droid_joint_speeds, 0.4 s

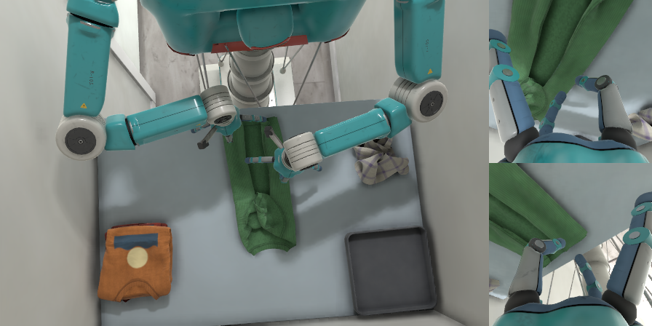R joints 55 34 -88 124 52 -80 -78, 247 -91 869, 0 8 -100, -100 -4 -1, 25, tips 0 -19 123, 96 0 108, 0 19 123, -96 0 108. L joints 47 21 -62 98 52 -91 63, 371 42 881, 0 -10 -99, -98 20 -2, 24, tips 0 19 123, 96 0 109, 0 -19 123, -96 0 108. Torso joints 553. Base. Camera 493 -74 1932, -13 1 -99, 10 99 0

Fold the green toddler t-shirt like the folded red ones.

[0.05, 0.01, -0.08, -0.01, -0.01, 0.09, -0.28, 0.80, 0.000, 0.000, 0.000, 0.000, 0.000, 0.000, 0.000, 0.000, 0.000, 0.000, 0.000, 0.000, -0.25, -0.03, 0.02, 0.26, -0.21, -0.14, 0.72, 0.81, 0.000, 0.000, 0.000, 0.000, 0.000, 0.000, 0.000, 0.000, 0.000, 0.000, 0.000, 0.000, 0.000, 0.000, 0.000, 0.000]
